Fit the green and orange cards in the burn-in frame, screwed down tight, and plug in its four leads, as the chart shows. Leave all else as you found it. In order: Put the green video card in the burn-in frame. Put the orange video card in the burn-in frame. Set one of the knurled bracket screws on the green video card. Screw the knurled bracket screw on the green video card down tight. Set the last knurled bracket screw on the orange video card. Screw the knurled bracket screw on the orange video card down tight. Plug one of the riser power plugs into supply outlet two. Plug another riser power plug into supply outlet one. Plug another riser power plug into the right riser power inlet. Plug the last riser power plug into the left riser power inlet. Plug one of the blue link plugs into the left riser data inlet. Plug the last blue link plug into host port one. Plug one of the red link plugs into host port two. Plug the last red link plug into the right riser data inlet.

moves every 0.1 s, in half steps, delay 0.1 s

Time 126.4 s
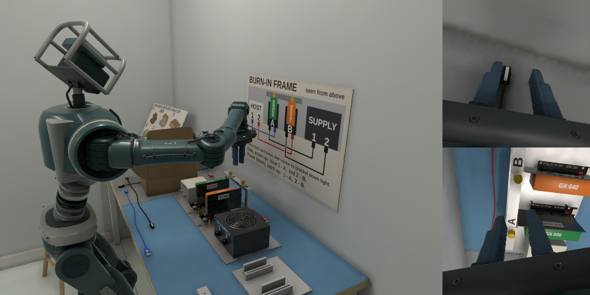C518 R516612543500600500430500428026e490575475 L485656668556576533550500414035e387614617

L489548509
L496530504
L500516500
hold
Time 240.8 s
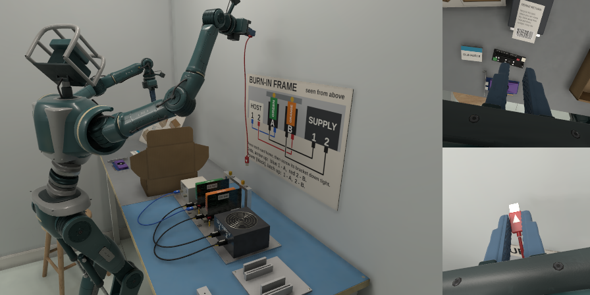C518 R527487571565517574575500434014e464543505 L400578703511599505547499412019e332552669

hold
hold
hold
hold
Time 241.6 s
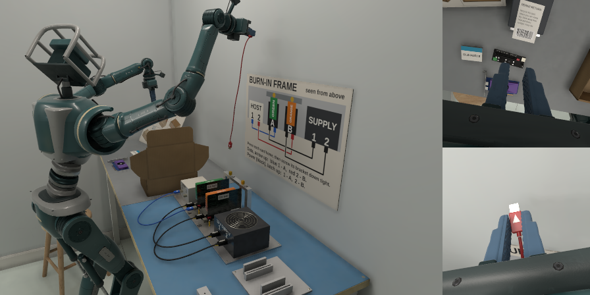C518 R527487571565517574575500434014e464543505 L400578703511599505547499412019e332552669

hold
hold
hold
hold
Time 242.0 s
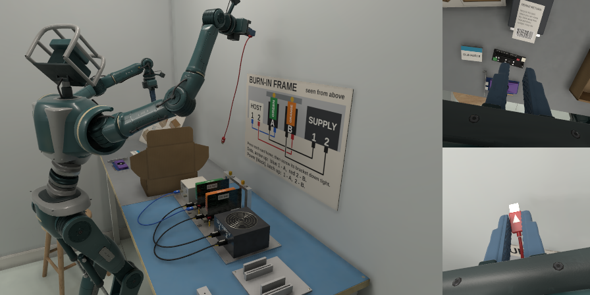C518 R527487571565517574575500434014e464543505 L400578703511599505547499412019e332552669

hold
hold
hold
hold
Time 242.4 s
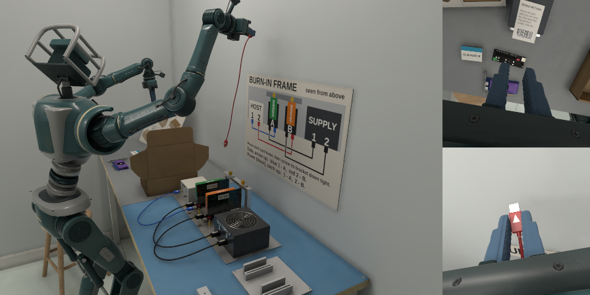C518 R527487571565517574575500434014e464543505 L400578703511599505547499412019e332552669

hold
hold
hold
hold
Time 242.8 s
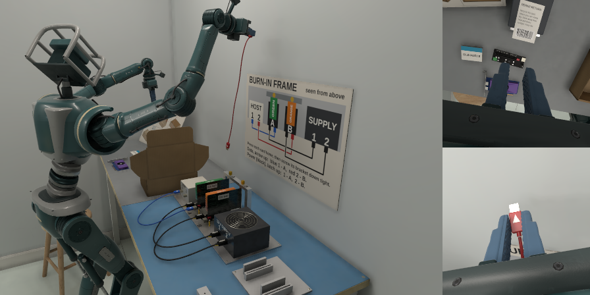C518 R527487571565517574575500434014e464543505 L400578703511599505547499412019e332552669

hold
hold
hold
hold
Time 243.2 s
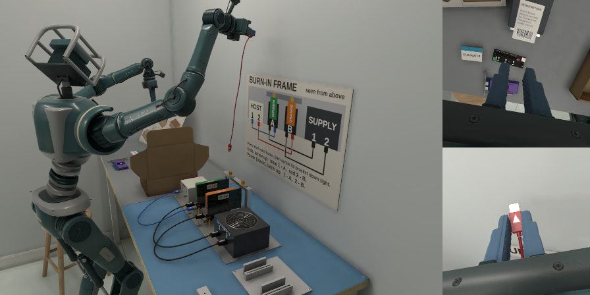C518 R527487571565517574575500434014e464543505 L400578703511599505547499412019e332552669

hold
hold
hold
hold
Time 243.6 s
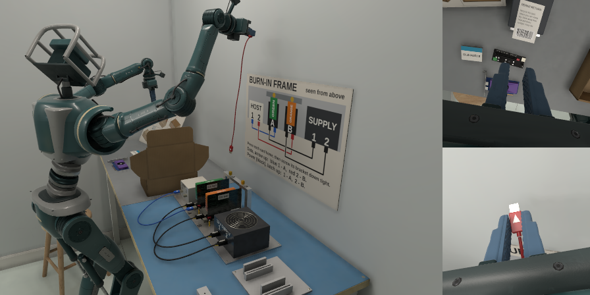C518 R527487571565517574575500434014e464543505 L400578703511599505547499412019e332552669

hold
hold
hold
hold
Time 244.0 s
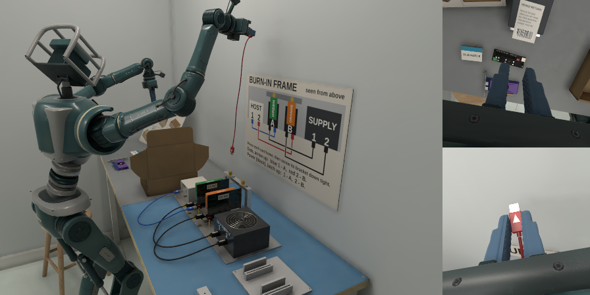C518 R527487571565517574575500434014e464543505 L400578703511599505547499412019e332552669

hold
hold
hold
hold
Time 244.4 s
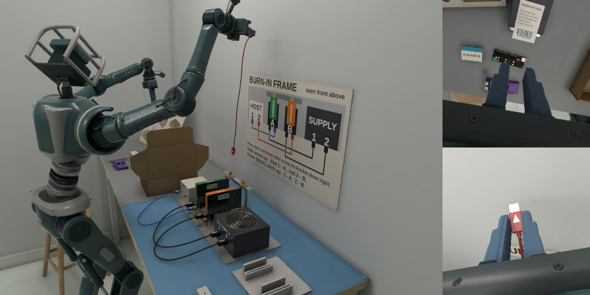C518 R527487571565517574575500434014e464543505 L400578703511599505547499412019e332552669

hold
hold
hold
hold
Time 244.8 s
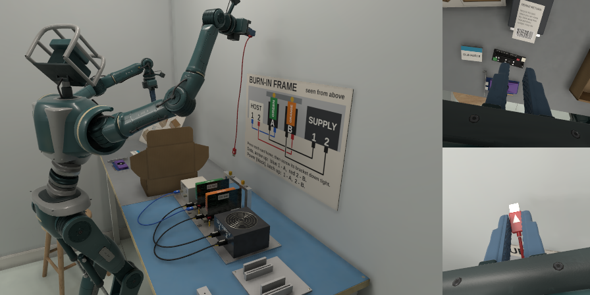C518 R527487571565517574575500434014e464543505 L400578703511599505547499412019e332552669

hold
hold
hold
hold
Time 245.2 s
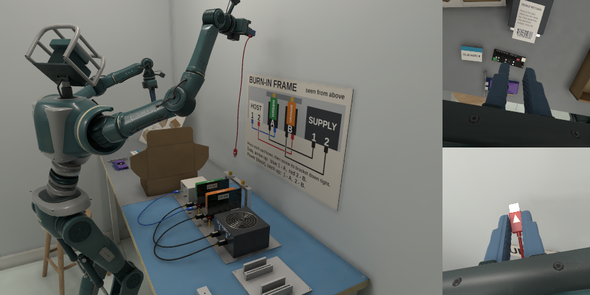C518 R527487571565517574575500434014e464543505 L400578703511599505547499412019e332552669

hold
hold
hold
hold
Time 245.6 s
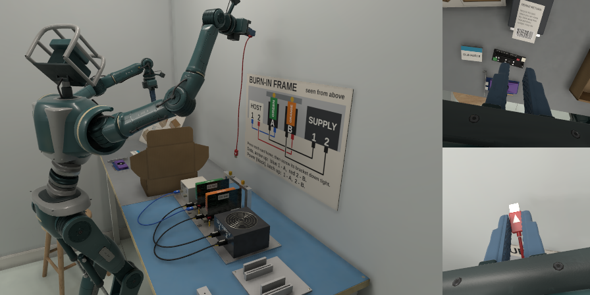C518 R527487571565517574575500434014e464543505 L400578703511599505547499412019e332552669

hold
hold
hold
hold
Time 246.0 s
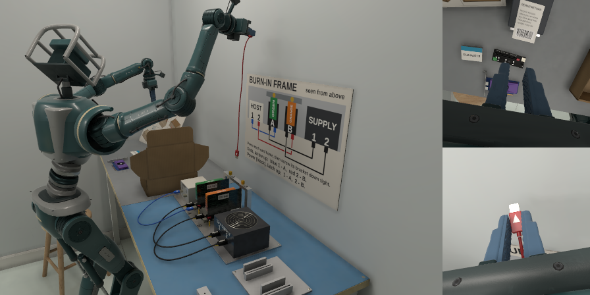C518 R527487571565517574575500434014e464543505 L400578703511599505547499412019e332552669

hold
hold
hold
hold
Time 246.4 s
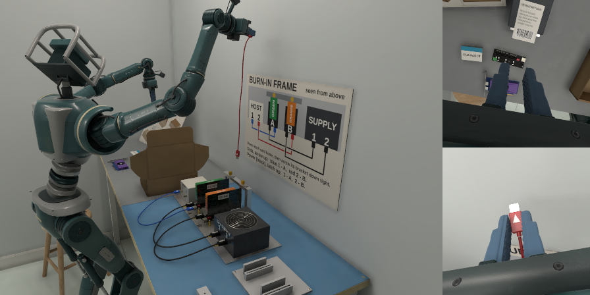C518 R527487571565517574575500434014e464543505 L400578703511599505547499412019e332552669

hold
hold
hold
hold
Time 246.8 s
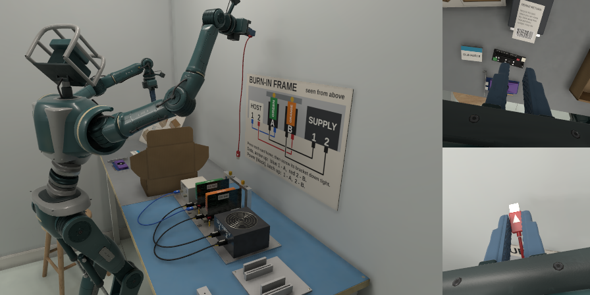C518 R527487571565517574575500434014e464543505 L400578703511599505547499412019e332552669

hold
hold
hold
hold
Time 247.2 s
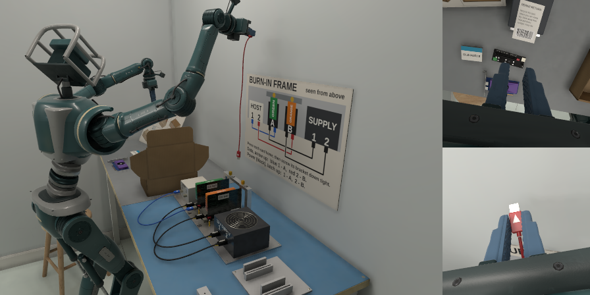C518 R527487571565517574575500434014e464543505 L400578703511599505547499412019e332552669

hold
hold
hold
hold
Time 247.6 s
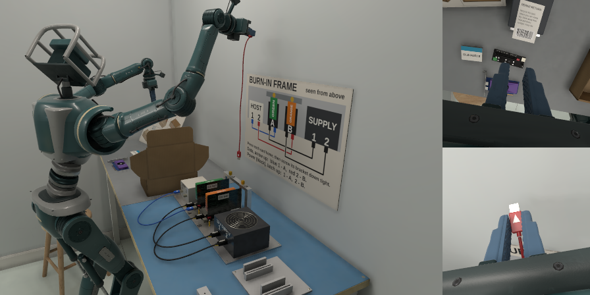C518 R527487571565517574575500434014e464543505 L400578703511599505547499412019e332552669

hold
hold
hold
hold
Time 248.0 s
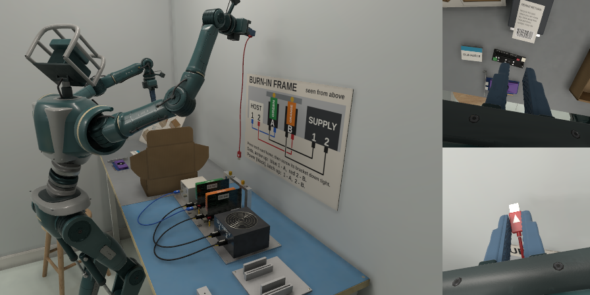C518 R527487571565517574575500434014e464543505 L400578703511599505547499412019e332552669

hold
hold
B499499498
B494495490
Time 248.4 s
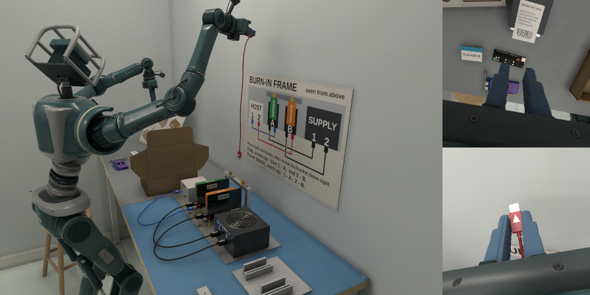C518 R527487570565517574575500434014e464543505 L400578703511599505547499411019e333552669

B486489477
B478482464
B471477453
B465473444
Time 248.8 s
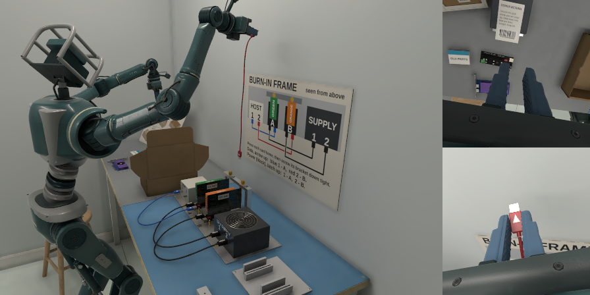C518 R528487541573517567568500426014e458543482 L414578686511599504537499407019e344552659

B461470438
B460469435
B459469434
B460471436
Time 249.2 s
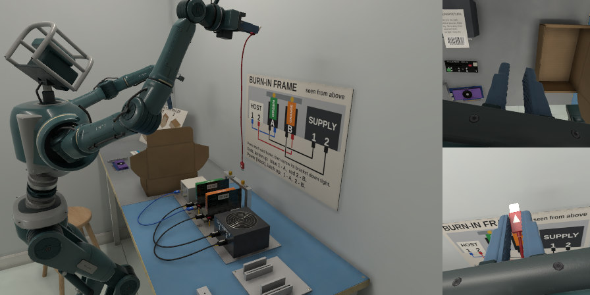C518 R518487476585517549550500413014e440543439 L439578642511599501516499401019e362552635

B465473443
B471477451
B477482462
B484488474
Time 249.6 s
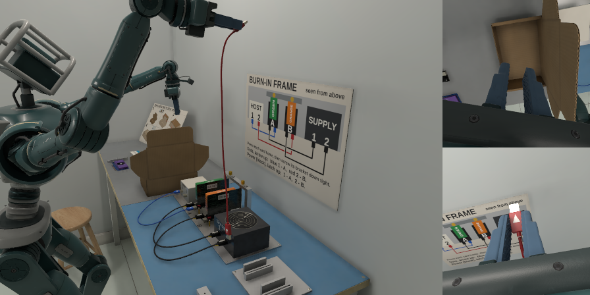C518 R505487440591517538539500408014e420543409 L448578615512599500504500400019e373552614

B493494488
hold
hold
hold
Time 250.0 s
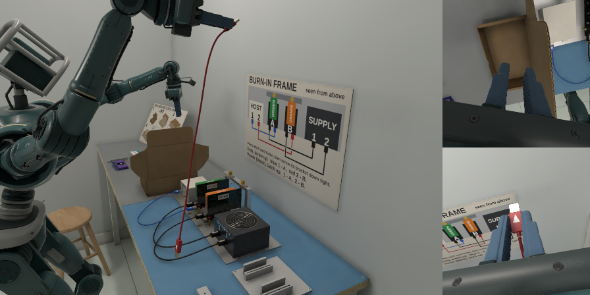C518 R503487435592517536537500407014e417543405 L449578611512599500501499400019e374552611

hold
hold
hold
hold
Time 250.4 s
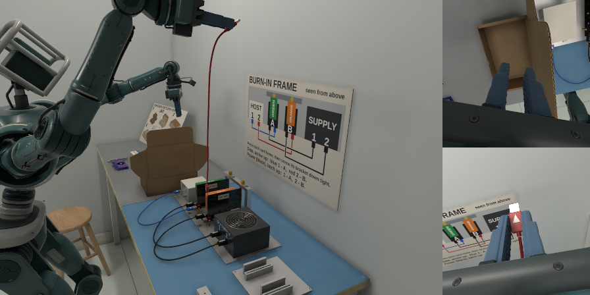C518 R503487435592517536537500407014e417543405 L449578611512599500501499400019e374552611

hold
hold
hold
hold
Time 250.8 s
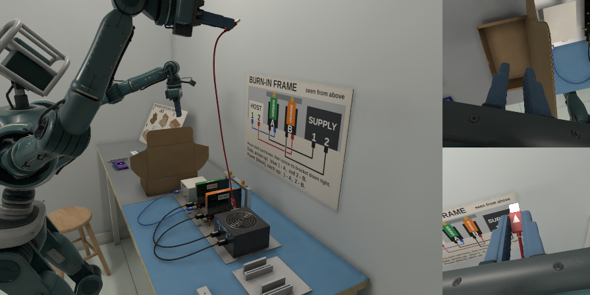C518 R503487435592517536537500407014e417543405 L449578610512599500501499400019e374552611

hold
hold
hold
hold
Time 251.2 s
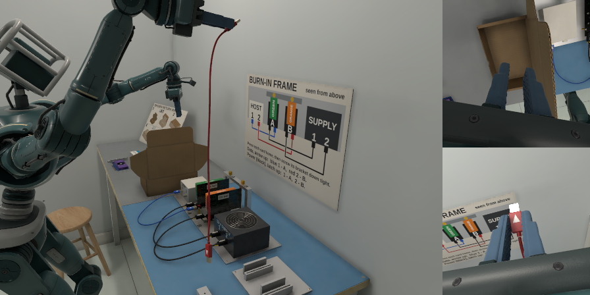C518 R503487435592517536537500407014e417543405 L449578610512599500501499400019e374552611

hold
hold
hold
hold
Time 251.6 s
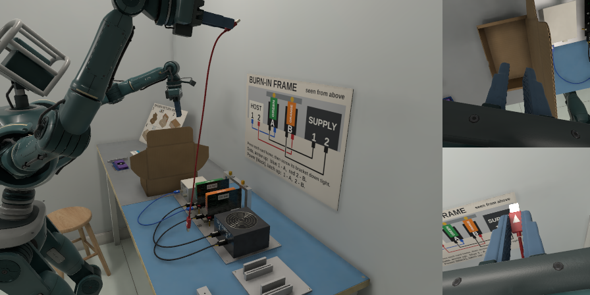C518 R503487435592517536537500407014e417543405 L449578610512599500501499400019e374552611

hold
hold
hold
hold
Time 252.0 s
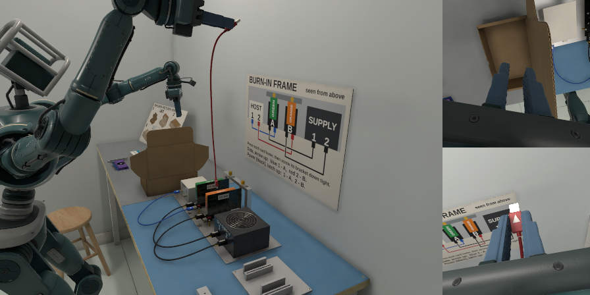C518 R503487435592517536537500407014e417543405 L449578610512599500501499400019e374552611

hold
hold
hold
hold
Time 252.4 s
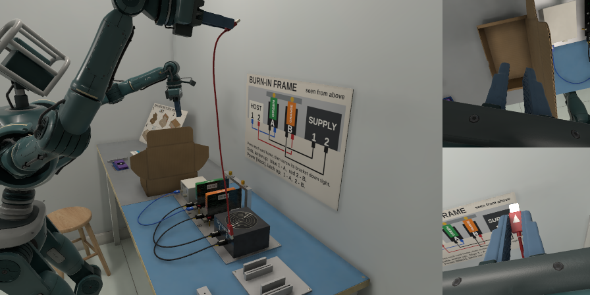C518 R503487435592517536537500407014e417543405 L449578610512599500501499400019e374552611

hold
hold
hold
hold
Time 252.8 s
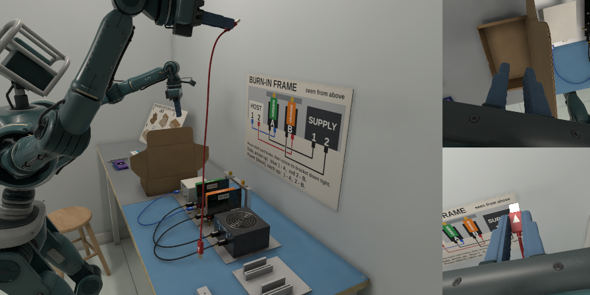C518 R503487435592517536537500407014e417543405 L449578610512599500501499400019e374552611

hold
hold
R490508505500492500500
R481518510500482500500
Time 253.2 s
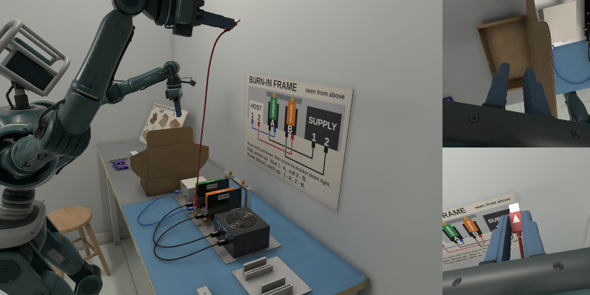C518 R502488435591517538539500408014e416544404 L449578611512599500501499400019e374552611

R471528515500472500500
R464534520502466500500
R458538523502462500500
R456538523502460500500
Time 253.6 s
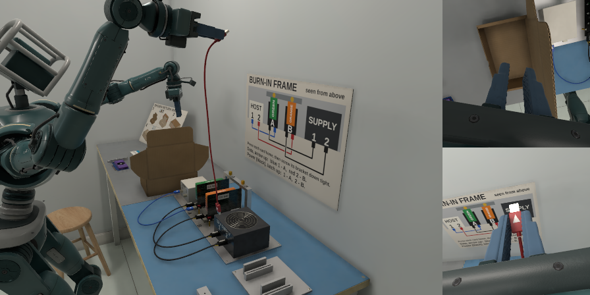C518 R494495439580516558559500419014e415551399 L449578610512599500501499400019e374552611

R456538521500460500500
R456540521500460500500
R456538521502460500500
R456538521502462500500
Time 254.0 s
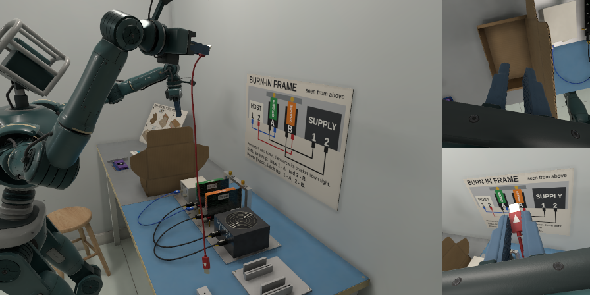C518 R485503444559515579580500440014e413558394 L449578610512599500501499400019e374552611

R456538519502462500500
R456538519500460500500
R456538519500460500500
R456538517502462500500
